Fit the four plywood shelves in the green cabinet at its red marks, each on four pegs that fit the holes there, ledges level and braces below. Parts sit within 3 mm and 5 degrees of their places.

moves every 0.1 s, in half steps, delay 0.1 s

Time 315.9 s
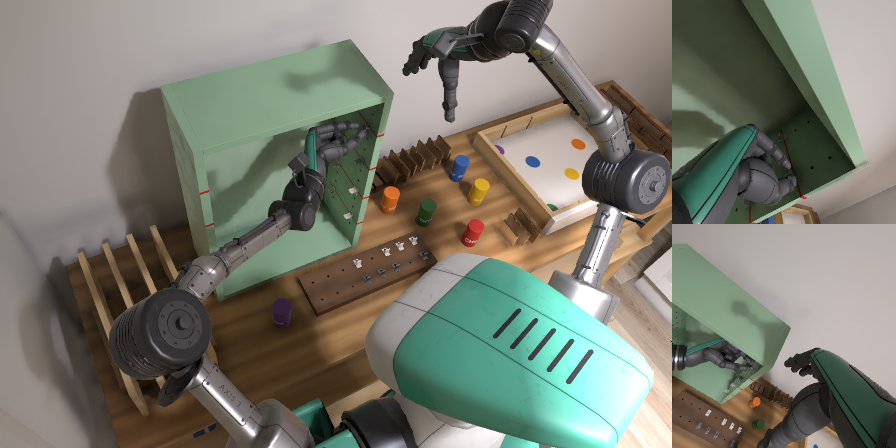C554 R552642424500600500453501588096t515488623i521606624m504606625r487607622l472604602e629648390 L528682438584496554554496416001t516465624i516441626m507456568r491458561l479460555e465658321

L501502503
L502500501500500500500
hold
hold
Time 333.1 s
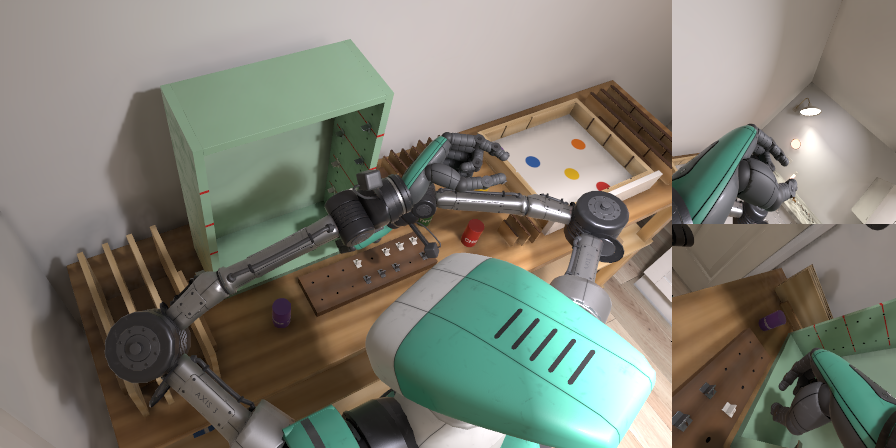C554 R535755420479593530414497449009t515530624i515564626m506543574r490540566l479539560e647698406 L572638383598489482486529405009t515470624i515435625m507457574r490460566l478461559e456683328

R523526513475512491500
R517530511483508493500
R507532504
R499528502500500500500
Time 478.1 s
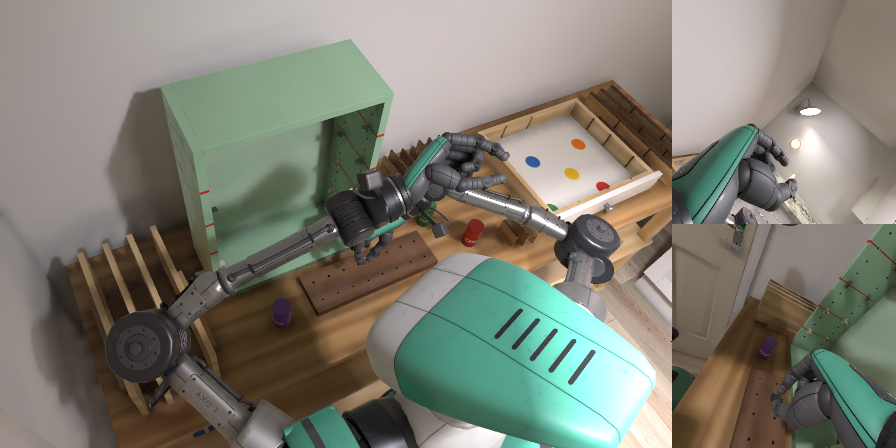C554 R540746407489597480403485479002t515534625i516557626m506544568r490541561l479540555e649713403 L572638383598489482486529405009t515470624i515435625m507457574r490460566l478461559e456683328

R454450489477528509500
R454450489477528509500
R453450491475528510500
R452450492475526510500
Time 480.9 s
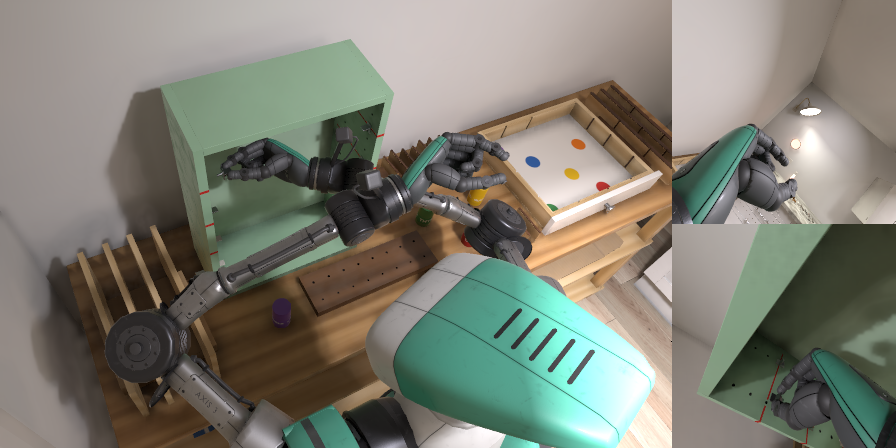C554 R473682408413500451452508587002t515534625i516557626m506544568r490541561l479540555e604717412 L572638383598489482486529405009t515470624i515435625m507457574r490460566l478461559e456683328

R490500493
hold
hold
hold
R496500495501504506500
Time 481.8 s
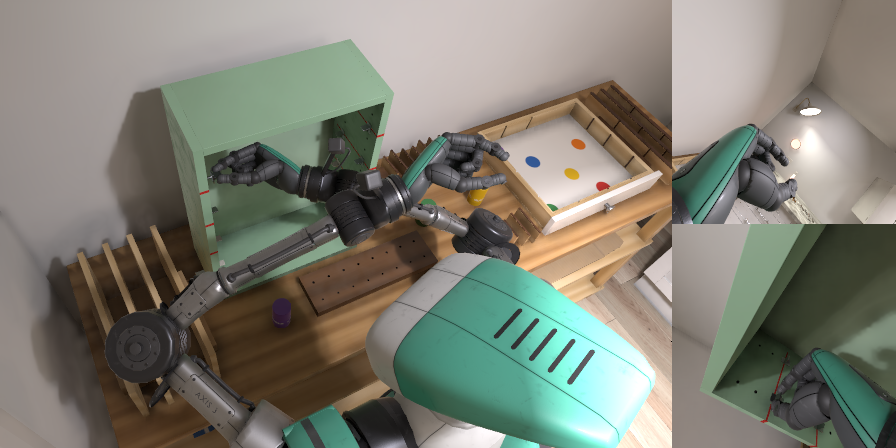C554 R470682406411495455455506589002t515534625i516557626m506544568r490541561l479540555e599723409 L572638383598489482486529405009t515470624i515435625m507457574r490460566l478461559e456683328

R500500500
hold
hold
R498500499
R497502498502502501500
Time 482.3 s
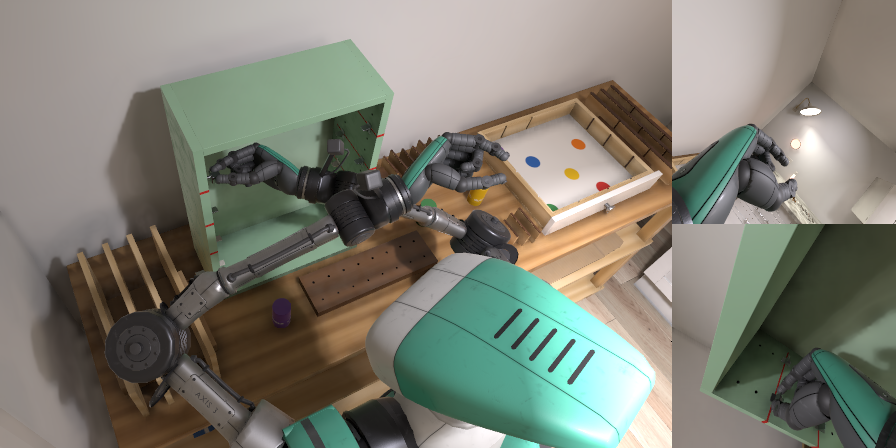C554 R469682405411495455455506589002t515534625i516557626m506544568r490541561l479540555e598723409 L572638383598489482486529405009t515470624i515435625m507457574r490460566l478461559e456683328

R496502499
hold
R498498499
hold
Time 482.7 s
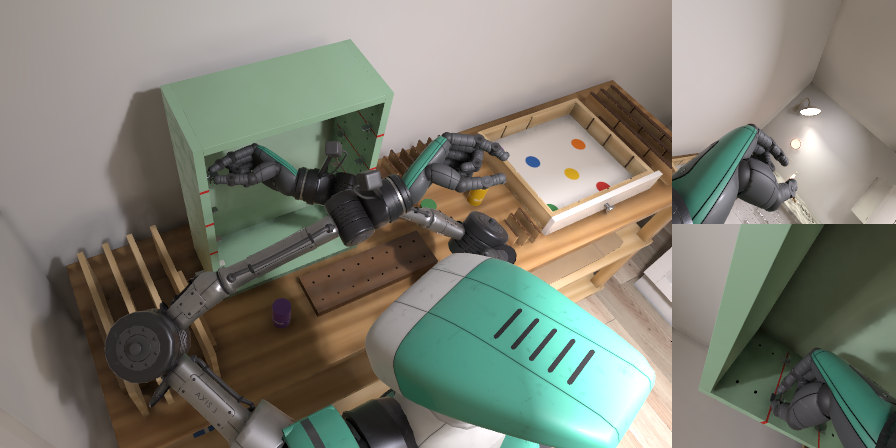C554 R468683405410495456456505589002t515534625i516557626m506544568r490541561l479540555e597724409 L572638383598489482486529405009t515470624i515435625m507457574r490460566l478461559e456683328

R499500497
hold
R500500500
hold
hold
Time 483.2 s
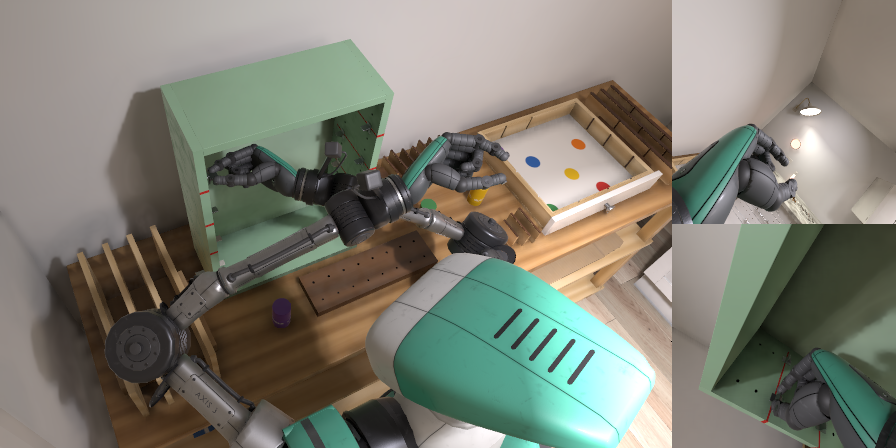C554 R468683405410495456456505589002t515534625i516557626m506544568r490541561l479540555e597724408 L572638383598489482486529405009t515470624i515435625m507457574r490460566l478461559e456683328

R498500499e502492504
Re502492504
hold
hold
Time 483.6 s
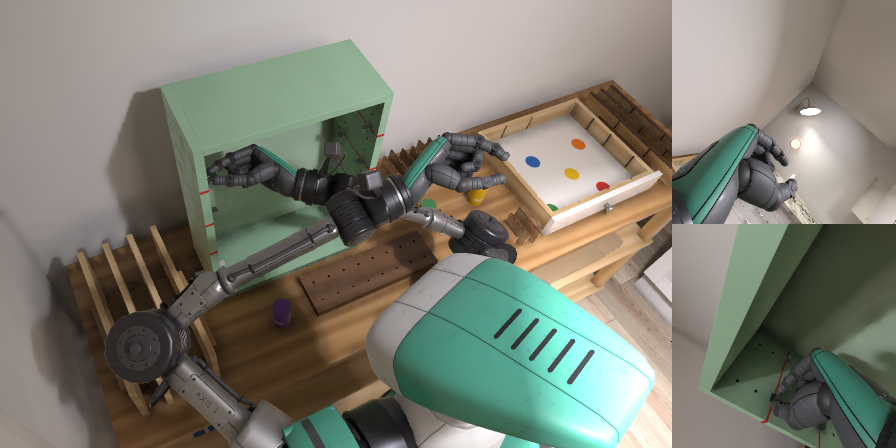C554 R468683405410495456456505589002t515534625i516557626m506544568r490541561l479540555e597723409 L572638383598489482486529405009t515470624i515435625m507457574r490460566l478461559e456683328

R498496496503500495500
R494494494507502490500
R493496496506502492500
R493500496
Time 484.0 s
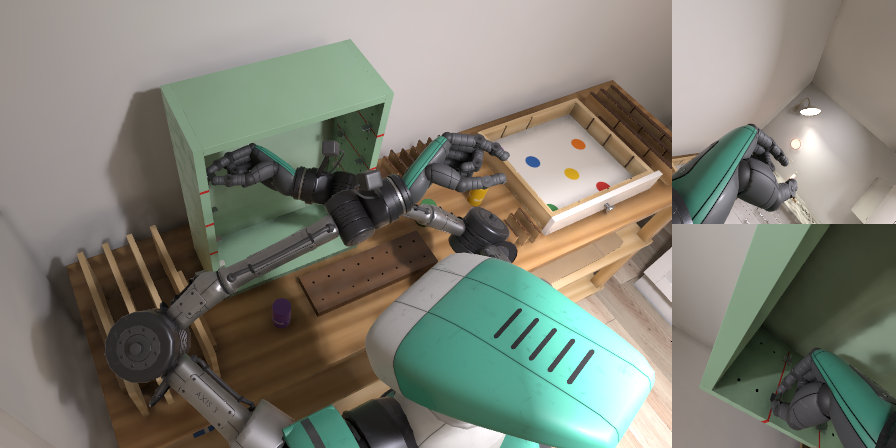C554 R467682405410499456456504590002t515534625i516557626m506544568r490541561l479540555e597721410 L572638383598489482486529405009t515470624i515435625m507457574r490460566l478461559e456683328

R495500497
R497500498
hold
hold
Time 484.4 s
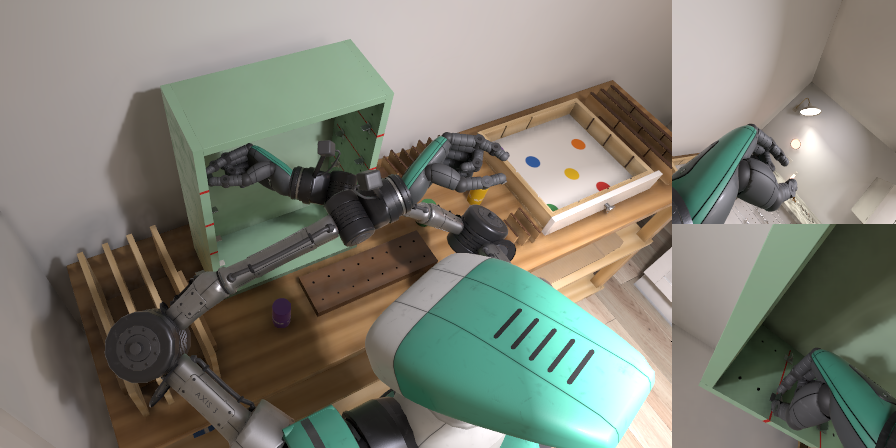C554 R466682404410501456456504590002t515534625i516557626m506544568r490541561l479540555e596720410 L572638383598489482486529405009t515470624i515435625m507457574r490460566l478461559e456683328

hold
hold
R498500499
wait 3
Lt500505501i500494501m499500504r500500501
Lt500517503i501483503m498495522r500503512l501502505
Lt500531502i500469501m497473543r498488541l501499526
Lt500535498i504468498m499448544r497461553l497476546
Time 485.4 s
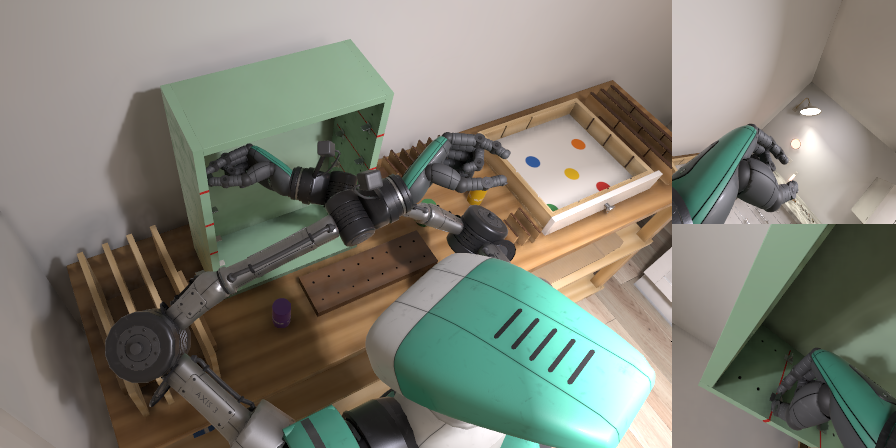C554 R466683404410500456456504590002t516534625i516557626m506544568r490541561l479540555e596720409 L572638383598489482486529405018t515476625i515428627m505457581r490461569l479462560e456683328

Lt500525496i504477496m500448527r497435540l492440538
Li504489497m500464508r499451516l492438516
Li502496499m500482501r500469500l497464499
Lm499491500r500488498l500487495
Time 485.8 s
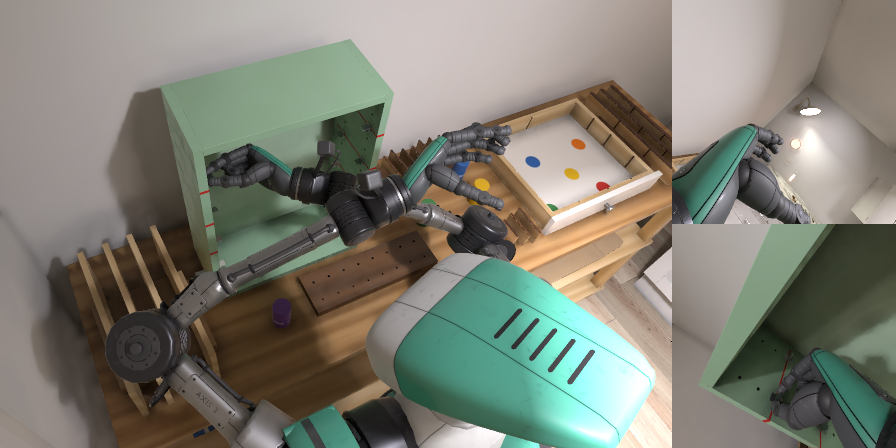C554 R466683404410501456456504590002t516534625i516557626m506544568r490541561l479540555e596720409 L572638383598489482486529405096t515510623i520396624m505402626r487405623l472411608e456683328

Lr500493499l500494497
hold
Rt501504499i501496499
Rt500501500i500499500
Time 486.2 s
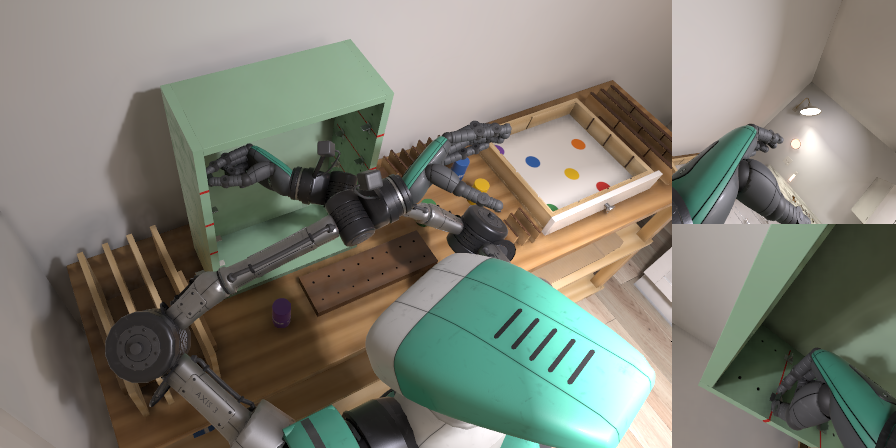C554 R466683404410501456456504590002t516534625i516557626m506544568r490541561l479540555e596720409 L572638383598489482486529405096t515512623i521394624m504393626r487393622l472397603e456683328

Rt500499500i500501500
Rt500499500i500501500
Rt500498500i500502500
Rt500497500i500503500
Rt500495500i499507500m500500501r500500501l500500501
Rt500497499i499506499m500499503r500500502l500499502
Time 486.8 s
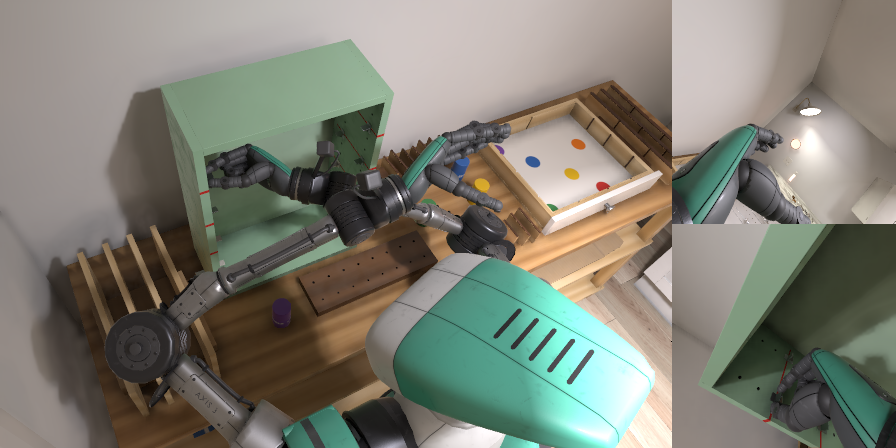C554 R466683404410501456456504590007t515530625i516560626m506544568r490541561l479540555e596720409 L572638383598489482486529405096t515512623i521394624m504393626r487393622l471396602e456683328

Rt500500499i499504499m500499504l500498503
Rt500501500r500500502l501499503
Rm500500502r500500502
Rm500500502r500500502
Ri500499500r500500502l500500501
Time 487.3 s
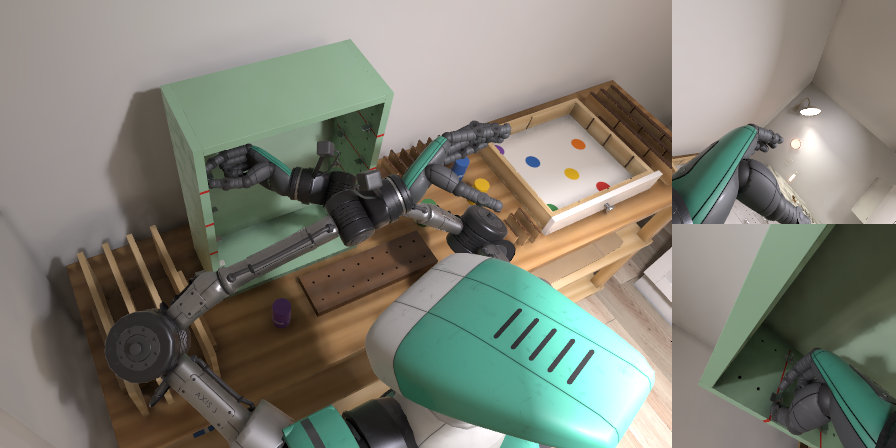C554 R466683404410501456456504590010t515529625i515565625m506543573r490540564l479539559e596720409 L572638383598489482486529405096t515512623i521394624m504393626r487393622l471396602e456683328

Ri500499500
hold
Lt500493502i500502501m500503500r500503500l501502501
R506500502 L499498497501500503500t500487501i500508501m500509499r500509500l501506503
R516500505 L502494494500498507500t500485501i500511501m500512500r500512500l501508504
R524498511 L502490489500496514500t500489500i501513500m500511500r500512500l500506503
